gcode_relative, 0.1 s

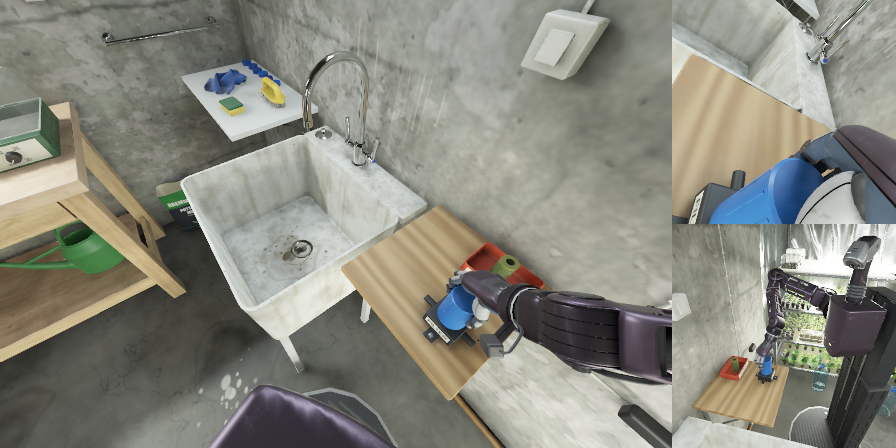R 393 -40 92, 0 0 -100, 69 72 0, 51, tips 13 8 105, 18 72 106, 4 72 106, -10 69 102, -23 70 93. Base. Camera 114 42 547, 52 37 -77, 58 -82 0

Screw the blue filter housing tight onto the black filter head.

G91 G1 X0.0 Y0.0 Z0.0 A0.0 B0.0 C0.0 S35.3
M100 (thumb) 0.5 8.4 -1.0
M100 (index) -0.4 -1.5 0.0
M100 (middle) 0.0 2.0 -0.4
M100 (little) 0.1 1.5 -0.2
